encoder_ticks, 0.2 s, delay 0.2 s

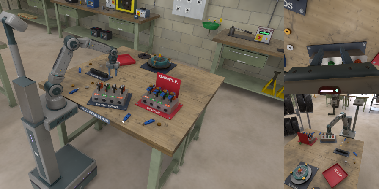R joints 15 24 -11 92 6 64 -51, 544 -199 1128, 1 1 -100, 41 -91 0, 48. Torso joints 589. Base. Camera -781 -1297 2050, 72 42 -55, 54 -84 6
2218,2326,1928,3094,2114,2772,1464,48,589,0,0,2048

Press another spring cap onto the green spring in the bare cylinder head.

2117,2326,1961,3108,2114,2733,1588,48,589,0,0,2048
